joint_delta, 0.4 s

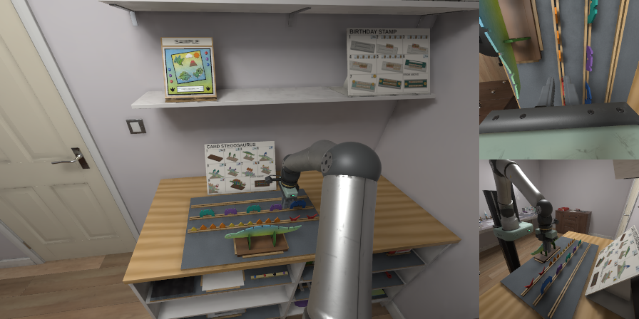R joints 26 39 17 92 -14 51 -93, 586 -136 971, 0 0 -100, 100 -1 0, 15. Torso joints 571. Base. Camera 21 139 1603, 83 -10 -55, -12 -99 0

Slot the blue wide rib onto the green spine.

R525633489288488575431500 B500500500
